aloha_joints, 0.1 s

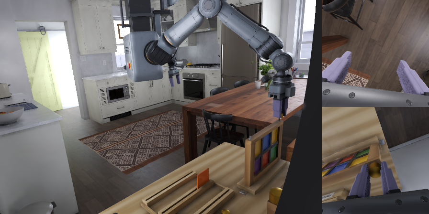R joints -37 139 -30 85 -11 42 -159, 404 -666 228, 0 0 -100, 98 22 0, 25. L joints -15 105 6 131 -66 5 -97, 347 388 219, 10 -9 -99, -79 -61 -2, 94. Torso joints 598. Base. Camera -281 -1336 520, 26 93 -26, 95 -29 -8
[-0.262, 1.835, 0.106, 2.283, -1.144, 0.085, -1.698, 1.00, -0.654, 2.427, -0.523, 1.476, -0.194, 0.735, -2.769, 0.26, 0.598, 0.000, 0.000, 0.000]

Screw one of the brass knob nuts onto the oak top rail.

[-0.262, 1.835, 0.106, 2.283, -1.143, 0.085, -1.698, 1.00, -0.663, 2.423, -0.518, 1.474, -0.192, 0.728, -2.768, 0.00, 0.598, 0.000, 0.000, 0.000]
